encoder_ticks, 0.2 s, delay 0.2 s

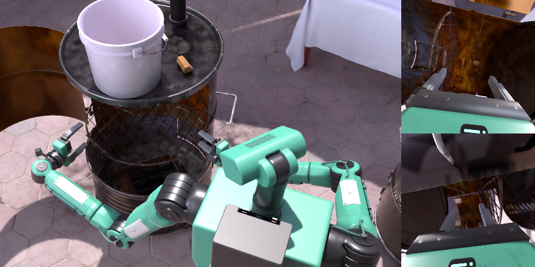R joints 69 -4 -108 82 -51 -32 -144, 526 342 658, 41 91 0, -1 0 -100, 53. L joints 2 29 79 79 94 -92 18, 356 769 677, 97 -22 0, 0 1 100, 104. Torso joints 369. Camera -634 -56 2065, 63 22 -75, 35 -94 2
2833,1998,819,2982,1469,1682,412,53,2074,2376,2948,2942,3115,998,2248,104,369

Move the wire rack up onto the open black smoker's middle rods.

2839,1999,820,2987,1478,1682,405,53,2075,2378,2949,2948,3114,997,2256,104,325
